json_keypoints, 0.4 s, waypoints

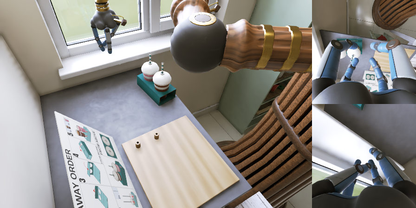R 820 -410 1062, 0 0 -100, 97 24 0, 0, tips 0 27 160, 32 5 189, -1 35 190, -32 3 189. L 432 -243 1138, 0 -1 -100, -98 19 0, 60, tips 0 40 179, 40 0 179, 0 -40 179, -40 0 179. Base. Camera 630 488 1585, -4 -67 -74, -100 5 1
{"right": {"points": [819.5, -410.0, 1182.3, 810.0, -412.4, 1062.3, 829.4, -407.6, 1062.3], "thumb": [0.0, 27.4, 160.5], "index": [31.8, 5.1, 189.0], "middle": [-1.0, 35.5, 189.9], "ring": [-32.1, 3.3, 189.4]}, "left": {"points": [431.6, -241.7, 1258.2, 392.2, -235.0, 1138.1, 471.0, -250.2, 1138.2], "thumb": [0.0, 40.0, 179.0], "index": [39.5, 0.0, 179.0], "middle": [0.0, -39.9, 179.1], "ring": [-39.8, 0.4, 179.1]}, "base": [0.0, 0.0, 0.000]}

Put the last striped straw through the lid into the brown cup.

{"done": true}
